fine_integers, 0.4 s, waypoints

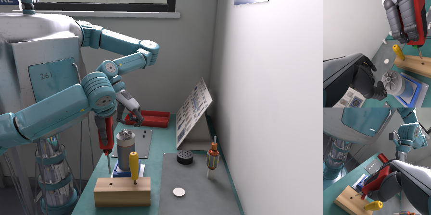R 395 -74 255, -3 4 -100, -48 87 5, 36, tips 15 19 124, 24 70 125, 7 70 125. L 383 76 220, 0 0 -100, -100 -1 0, 22, tips 16 -20 106, 17 -72 107, 6 -44 74. Base. Camera 832 -574 619, -40 83 -38, 90 44 1
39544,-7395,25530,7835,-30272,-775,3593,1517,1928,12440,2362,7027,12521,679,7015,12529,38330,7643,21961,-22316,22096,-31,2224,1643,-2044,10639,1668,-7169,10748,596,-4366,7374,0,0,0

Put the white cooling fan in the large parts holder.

39520,-7387,25644,7699,-30310,-777,2097,1748,5056,11517,2228,5506,12118,592,5417,11865,37073,6093,21783,-22216,22214,1,2041,1641,-2279,10625,1691,-7126,10803,595,-4364,7362,-8,-6,-1
